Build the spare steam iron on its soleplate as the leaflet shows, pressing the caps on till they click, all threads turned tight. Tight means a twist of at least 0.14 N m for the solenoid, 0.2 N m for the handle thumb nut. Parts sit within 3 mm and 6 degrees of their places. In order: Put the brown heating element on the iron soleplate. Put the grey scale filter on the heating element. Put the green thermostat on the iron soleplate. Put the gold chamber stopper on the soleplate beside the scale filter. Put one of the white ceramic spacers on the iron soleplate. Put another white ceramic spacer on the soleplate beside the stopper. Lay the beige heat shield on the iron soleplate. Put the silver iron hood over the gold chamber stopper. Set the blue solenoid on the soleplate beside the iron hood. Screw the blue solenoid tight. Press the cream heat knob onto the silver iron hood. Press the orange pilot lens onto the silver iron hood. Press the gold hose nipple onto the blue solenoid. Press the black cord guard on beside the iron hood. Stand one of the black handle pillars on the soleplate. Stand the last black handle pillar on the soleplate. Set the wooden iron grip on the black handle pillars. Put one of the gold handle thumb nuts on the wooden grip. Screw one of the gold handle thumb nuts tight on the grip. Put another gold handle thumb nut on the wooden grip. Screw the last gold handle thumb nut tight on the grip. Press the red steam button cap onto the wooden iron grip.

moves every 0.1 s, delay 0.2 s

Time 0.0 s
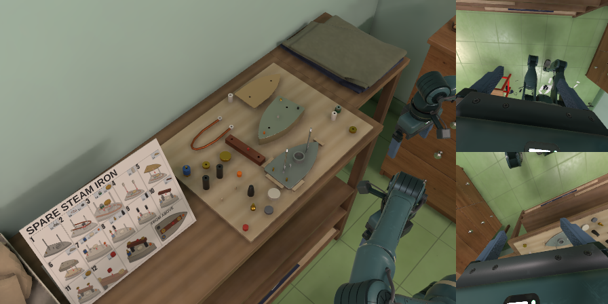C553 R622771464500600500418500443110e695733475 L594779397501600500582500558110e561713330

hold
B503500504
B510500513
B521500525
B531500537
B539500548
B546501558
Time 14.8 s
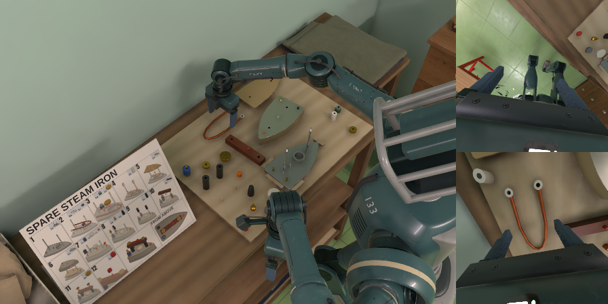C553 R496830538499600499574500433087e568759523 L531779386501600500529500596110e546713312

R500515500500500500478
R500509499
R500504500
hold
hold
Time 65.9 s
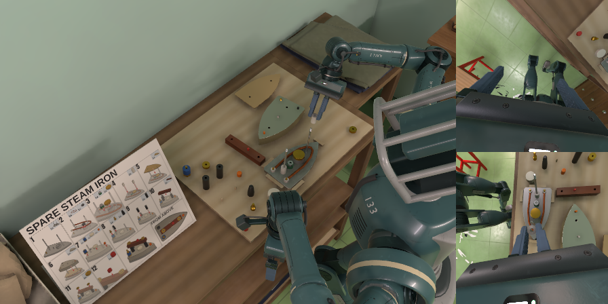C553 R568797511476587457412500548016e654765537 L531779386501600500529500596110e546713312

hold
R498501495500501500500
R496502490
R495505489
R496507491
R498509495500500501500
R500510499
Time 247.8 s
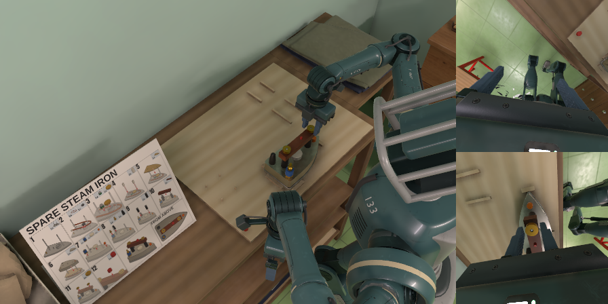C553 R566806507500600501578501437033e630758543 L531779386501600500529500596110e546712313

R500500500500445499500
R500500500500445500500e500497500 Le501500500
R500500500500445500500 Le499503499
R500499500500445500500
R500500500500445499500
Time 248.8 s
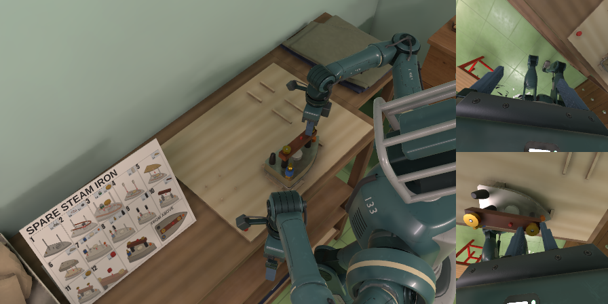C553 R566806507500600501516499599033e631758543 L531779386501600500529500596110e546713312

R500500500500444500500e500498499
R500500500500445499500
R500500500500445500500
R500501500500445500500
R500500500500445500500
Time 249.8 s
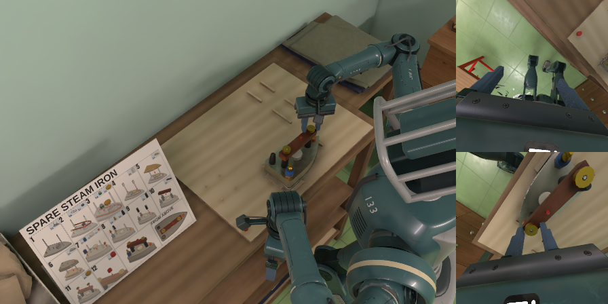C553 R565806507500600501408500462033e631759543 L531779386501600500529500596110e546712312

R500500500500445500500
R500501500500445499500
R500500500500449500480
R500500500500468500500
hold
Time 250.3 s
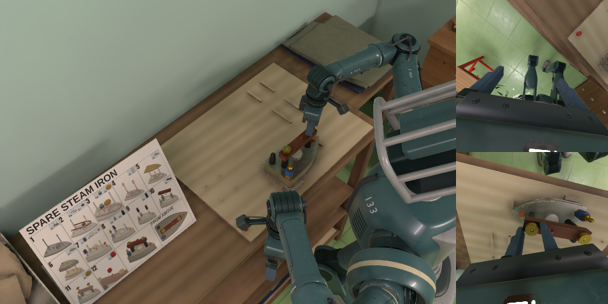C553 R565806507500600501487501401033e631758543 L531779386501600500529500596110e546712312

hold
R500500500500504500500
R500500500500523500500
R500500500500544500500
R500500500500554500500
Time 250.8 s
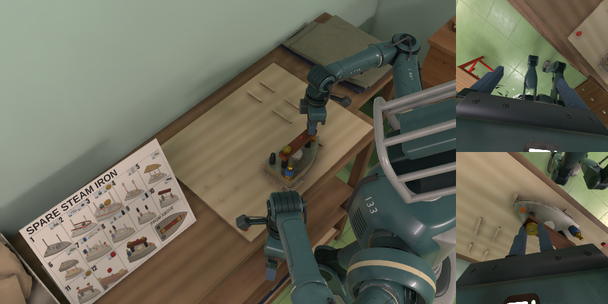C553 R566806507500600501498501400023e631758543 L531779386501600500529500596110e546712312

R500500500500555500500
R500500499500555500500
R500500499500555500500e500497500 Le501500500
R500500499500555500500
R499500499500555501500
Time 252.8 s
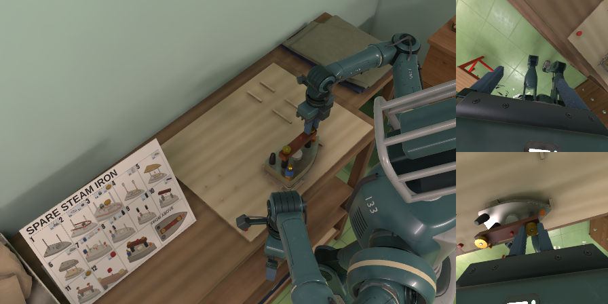C553 R566806507500600500588500548023e631758543 L531779386501600500529500596110e546712313

R499500501501555501500e500497500 Le501500500
R499500501501555501500 Le499504499
R499500501500551501500
R499500501500532501500
R500500500500511500510
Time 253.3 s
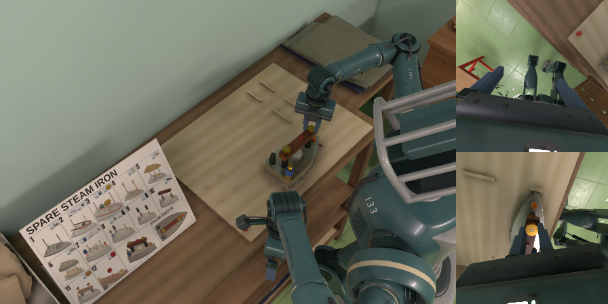C553 R566806507500600501586500448023e631758543 L531779385501600500529500596110e546713312

hold
hold
hold
hold
hold
hold
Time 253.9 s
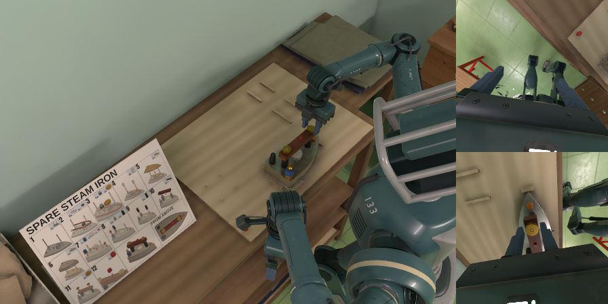C553 R566806507500600501574500433033e631758543 L531779386501600500529500596110e546713312

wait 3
R500500500501477500500
R500500500501453500500
R500500500500446500500
R500500500500446500500
R500500500500445499500
R500500500500444499500e501497499
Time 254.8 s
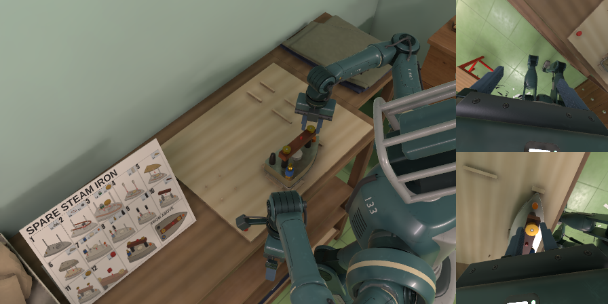C553 R566806507499600501600501493033e631758543 L531779386501600500529500596110e546713312

R500500500500444500500
R500500500500445500500
R500500500500445499500
R500500500500445499500
R500500500500445500500
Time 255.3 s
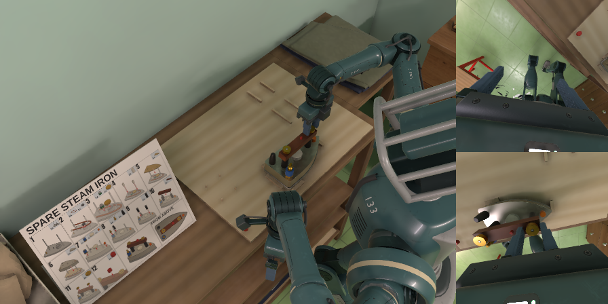C553 R566806507500600501555499584033e631758543 L531779386501600500529500596110e545713312

R500500500500445500500
R500500500500445500500
R500500500500445499500
R500500500500445499500
R500500500500445500500e501497500 Le501500500
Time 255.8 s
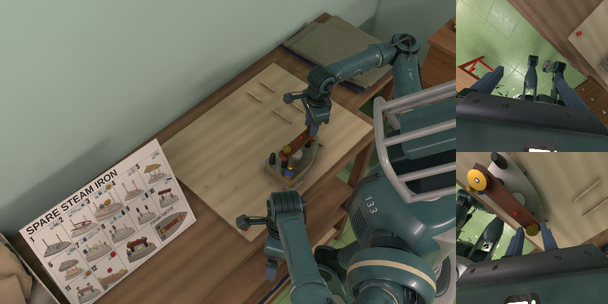C553 R566806507500600501454499589033e630758543 L531779386501600500529500596110e545713312

R500500500500445500500
R500499500500445500500
R500500500500445499500
R500501500500445499500
R500500500500445500500
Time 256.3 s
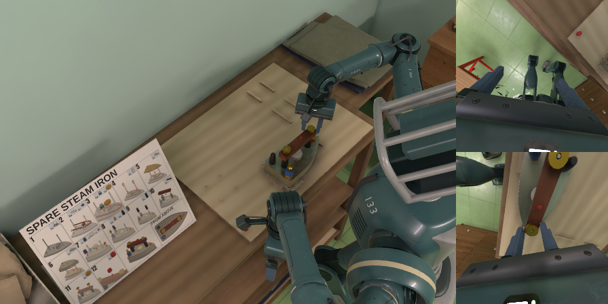C553 R566806507499600501400499504033e631758543 L531779386501600500529500596110e546713312

R500500500500444500500
R500500500500445499500
R500500500500445499500
R500500500500444500500
R500500500500449500480e501497500 Le501500500
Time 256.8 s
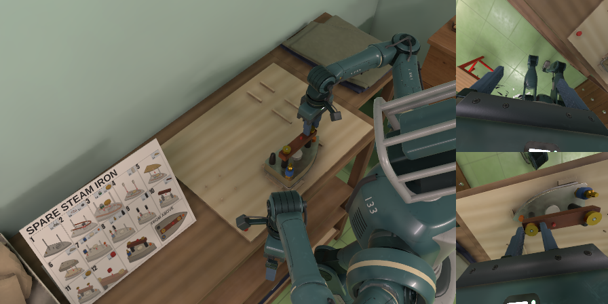C553 R566806507500600501448501415033e630759543 L531779386501600500529500596110e546713312

R500500500501469500500
R500499500501489500500
hold
R500500500500504500500
R500500500500524500500
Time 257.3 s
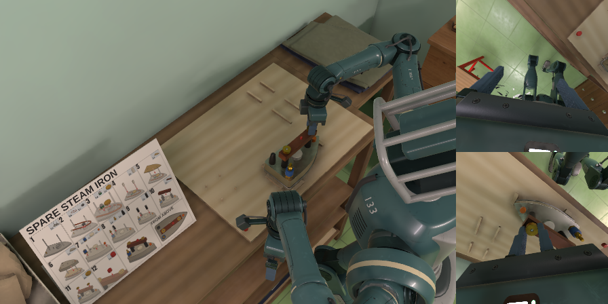C553 R566806507499600501506501400023e631758543 L531779386501600500529500596110e546713313

R500500500500544500500
R500500499500553500500
R500500499500554501500
R500500499500554501500
R500500499500555501500
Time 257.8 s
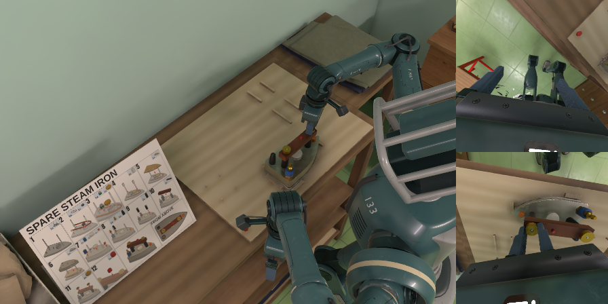C553 R566806507500600502442501418023e630758543 L531779386501600500529500596110e546713313

R500500499500555501500
R500500499500554501500
R500500499500554502500
R500500499500555502500e502497500 Le500500500
R500500499500555502500
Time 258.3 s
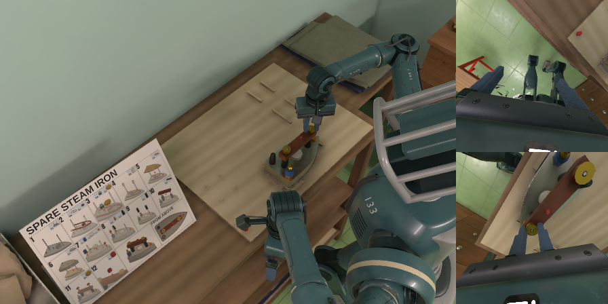C553 R566806507501600502400500508023e630759544 L531779386501600500529500596110e546713313

R499500499500554501500
R499500499500554501500
R499500499500555502500
R499500499500555502500
R499500499500554501500
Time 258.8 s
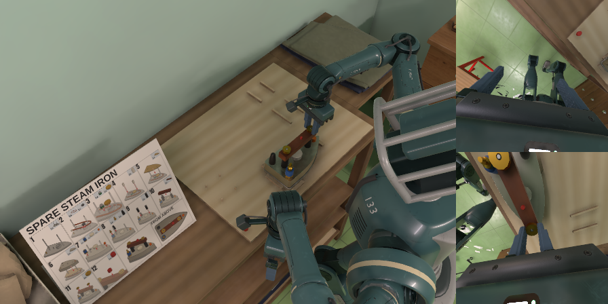C553 R566806507501600501457499590023e631758543 L531779386501600500529500596110e546713313

R499500500500554501500
R499500500501555501500
R499500500501555501500
R499500500500551501500e501497499
R499500500500532501500
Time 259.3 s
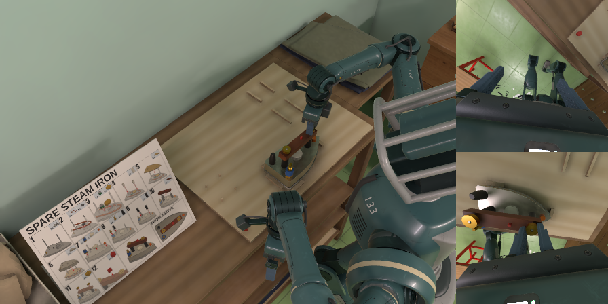C553 R566807507500600501557499582023e631759543 L531779386501600500529500596110e546713312

R499500500500511501510
hold
hold
hold
hold
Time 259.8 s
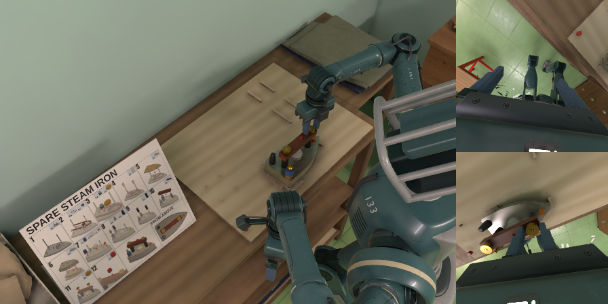C553 R566807507500600501584500554033e631758543 L531779386501600500529500596110e546712313

hold
R501500500501478500500
R501500500501456499500
R501500500500450499500
R500500500500449499500
R500500500500448500500
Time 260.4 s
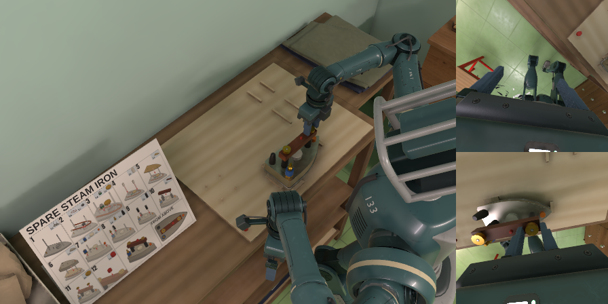C553 R566807507500600502554499584033e631758543 L531779386501600500529500596110e546712313

R500500500500449500500
R500500500500449499500
R500500500500452499480
R500500500500470500500
R500500501500490500500
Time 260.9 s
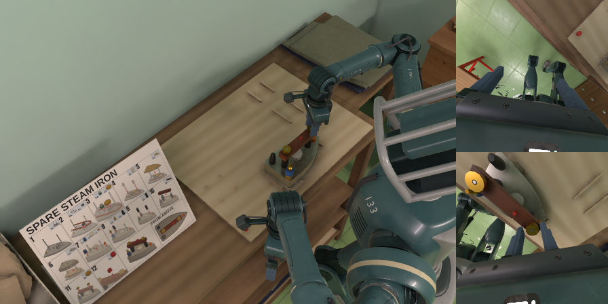C553 R566807507500600501461499592033e631758543 L531779386501600500529500596110e546712313

hold
R500500500500504500500
R500500500500520500500
R500500500500537500500
R500500500500544500500e501496500 Le501500500
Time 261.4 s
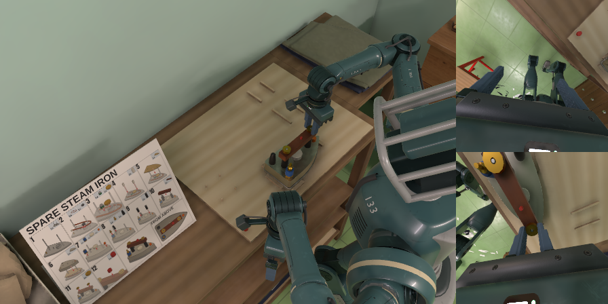C553 R566807507500600502451498587023e631759543 L531779386501600500529500596110e546712313

R500500500500542501500
R500500500500526501500
hold
R500500500500501500500
hold
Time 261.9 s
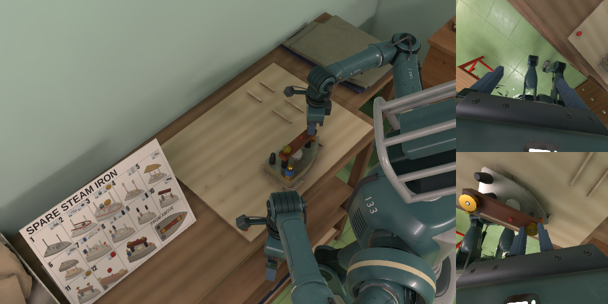C553 R566807507500600501512499599023e631758543 L531779386501600500529500596110e546712313

R500500500500503500500
R500500500500518500500
R500500500500533501500
R500500500500539501500
R500500500500540501500
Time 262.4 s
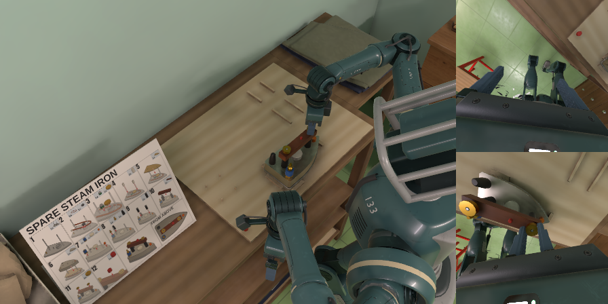C553 R566807507500600501530499595023e631758543 L531779386501600500529500596110e546712313

R500500500500541501500
R500500500500539501500
R500500500500524501500
R500500500500509500500
hold
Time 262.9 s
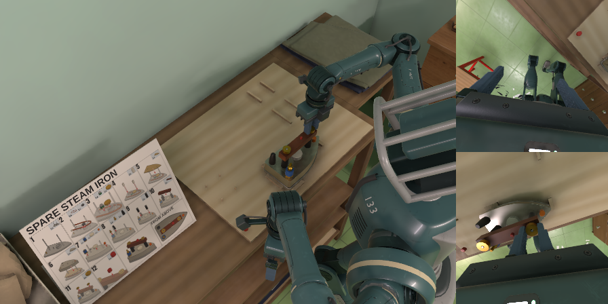C553 R566807507500600501585499552023e631758543 L531779386501600500529500596110e546712313

hold
R500500500500515500500
R500500500500526500500
R500500500500519500500
R500500500500508500500
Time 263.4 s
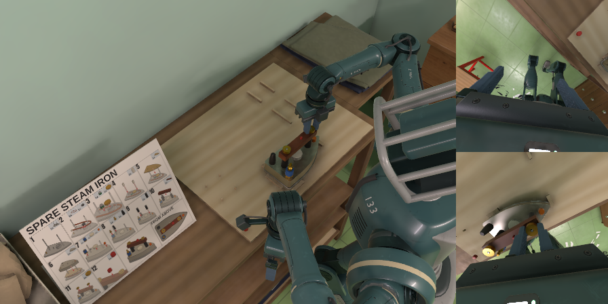C553 R566807507500600501593500538023e631758543 L531779386501600500529500596110e546712313

hold
hold
R500500500500502500510
hold
hold
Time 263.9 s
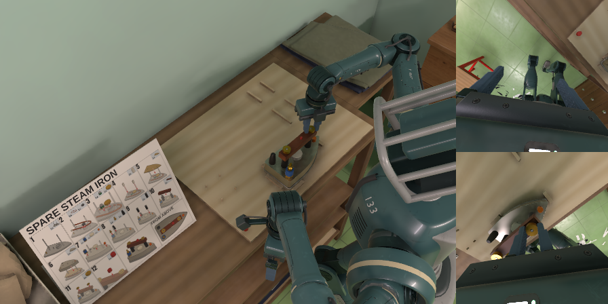C553 R566807507500600501596500528026e631758543 L531779386501600500529500596110e546712313

hold
hold
hold
R500493500
R499485498
R493482490500501500500e486490500
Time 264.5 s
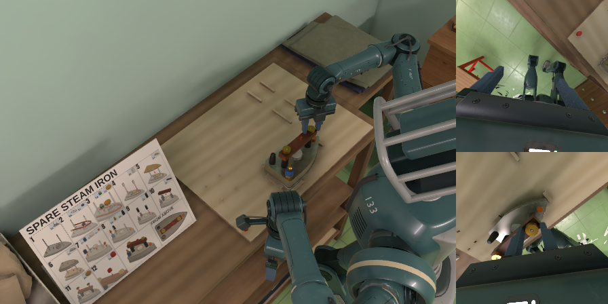C553 R566806507500600501596500526033e631758543 L531779386501600500529500596110e546712313

R487483482500502500500
R479490473500503500500
R474499464499504500503
R471503460499505500500
R470504460500504500500
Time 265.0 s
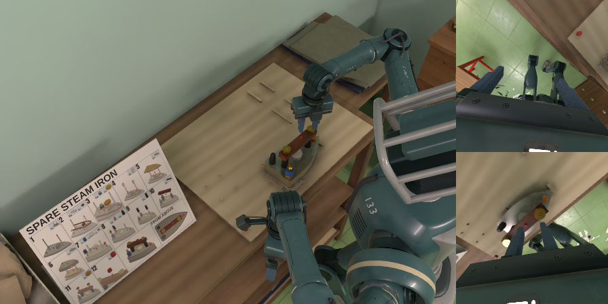C553 R559799497500600501597500523034e614752543 L531779386501600500529500596110e546712313

R470506460500504500500
R471508460499504501500
R471511461499504501500e454495478
R471513462500504501500
R472515462500504500500
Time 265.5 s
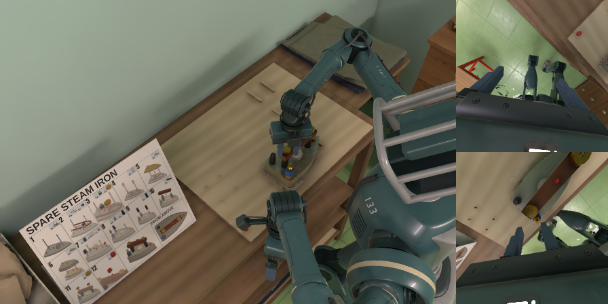C553 R542802474500600500599500515036e584748533 L531779386501600500529500596110e546712313

R473518463499504500500
R473521464499504501500
R473522465500504501500
R473522464500504501500
R474523465499504501500
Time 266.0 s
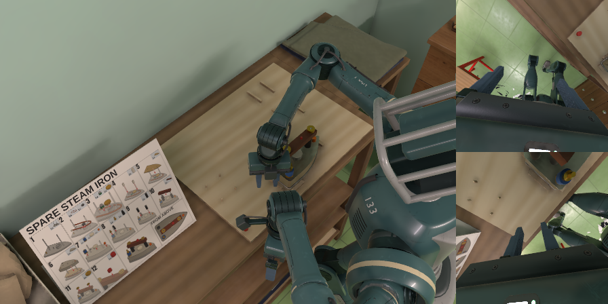C553 R527812453500600500600500507036e563751516 L531779386501600500529500596110e546712313

R478526471499503500500
R483528479500502500500
R490525489500501501500
R497518497
R499509500
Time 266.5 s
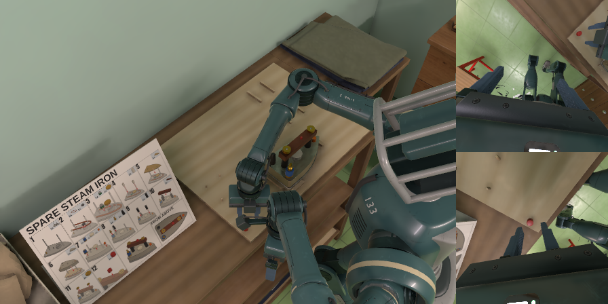C553 R515826437500600500600500501036e552759501 L531779386501600500529500596110e546712313

R500503500
hold
hold
hold
hold
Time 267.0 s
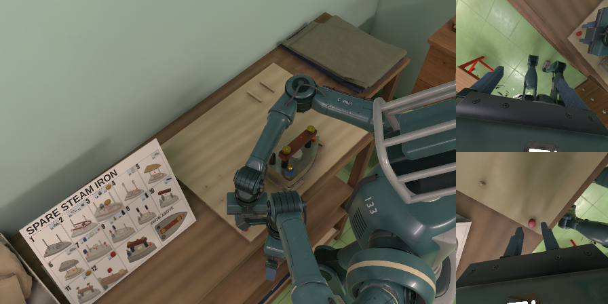C553 R515830437500600500600500501036e552761501 L531779386501600500529500596110e546712313

hold
R500507500
R500514500
R500517499e499505498
R500515499500500500464
R500509500
hold
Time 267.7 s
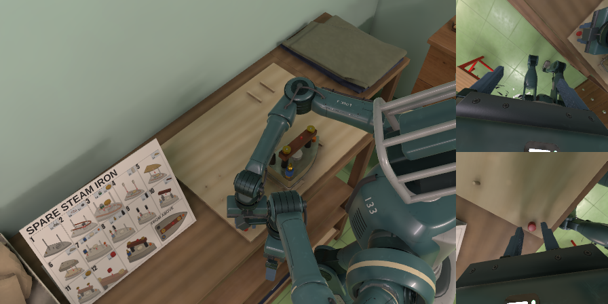C553 R515836437500600500600500501036e552763500 L531779386501600500529500596110e546713313

hold
hold
hold
R500493501
R502484503
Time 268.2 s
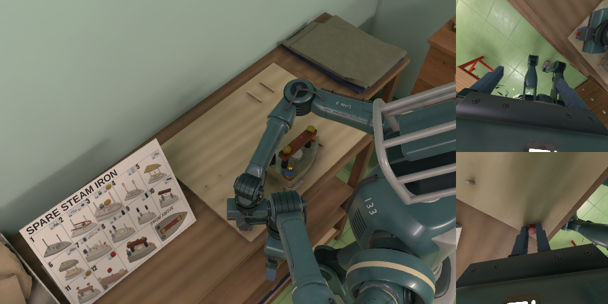C553 R515837437500600500600500501016e552764500 L531779386501600500529500596110e546713313

R508477511
R515472520
R520469528
R522469531
R523469532
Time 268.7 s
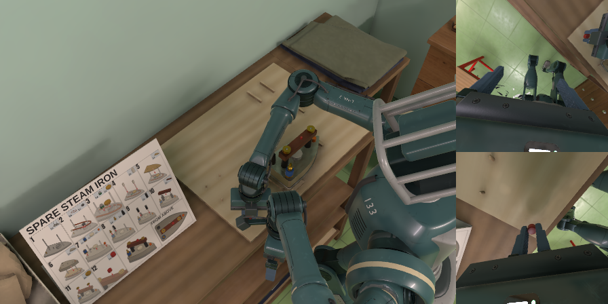C553 R520826443499600500600501501016e557756510 L531779386501600500529500596110e546713313

R523469533
R524471534
R525474535
R526476536
R527479537
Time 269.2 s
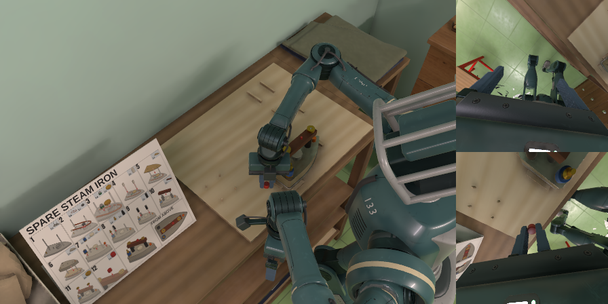C553 R532809462499600500600501501016e575749527 L531779386501600500529500596110e546713312

R527482538e546495525
R527485539
R527488539
R527491538
R522498531
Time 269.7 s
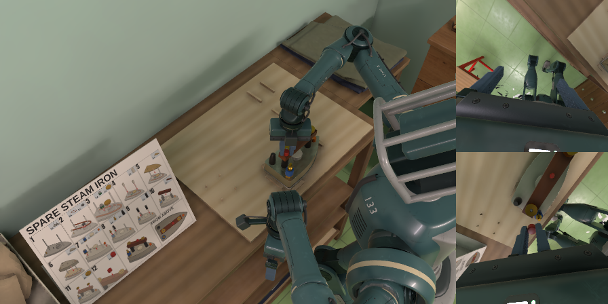C553 R547799483499600500600501501016e601748540 L531779386501600500529500596110e546712313

R515506522
R508513512
R503515504
R500510501
hold
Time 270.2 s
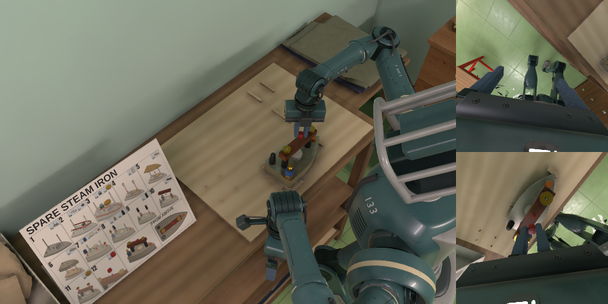C553 R556801496499600500600501501016e614753543 L531779386501600500529500596110e546712313

hold
R500500500
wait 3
R502501504
R504503508499499500500
R504505507
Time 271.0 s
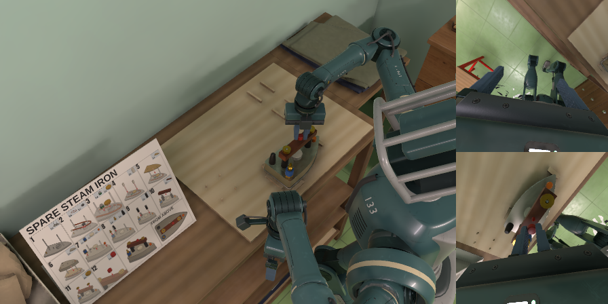C553 R557803497499600500600501501016e615753543 L531779386501600500529500596110e546712313

R503506505500500499500
R501507502
R500506501
R500503500
hold
